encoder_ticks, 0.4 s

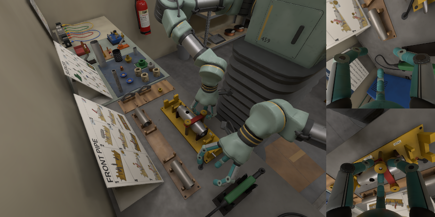R joints 100 14 -120 116 106 -72 90, 400 -44 114, 0 0 -100, 86 51 0, 37, tips 0 -26 147, 23 13 147, -23 13 146. L joints 79 45 -92 119 69 -86 108, 566 172 166, 57 -7 -82, -82 -5 -57, 68, tips 0 42 147, 36 -21 147, -36 -21 147. Torso joints 484. Base. Camera 764 255 687, -30 -57 -76, -84 53 -7
3183,2206,678,3364,3251,1230,3070,37,0,-26,147,23,13,147,-23,13,146,2948,2563,997,3400,2832,1071,3275,68,0,42,147,36,-21,147,-36,-21,147,484,0,0,2048

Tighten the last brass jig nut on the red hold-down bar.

3131,2233,744,3363,3258,1143,2396,38,0,-26,147,23,14,147,-23,13,146,2948,2563,997,3400,2832,1071,3275,68,0,42,147,37,-21,147,-37,-21,147,484,0,0,2048
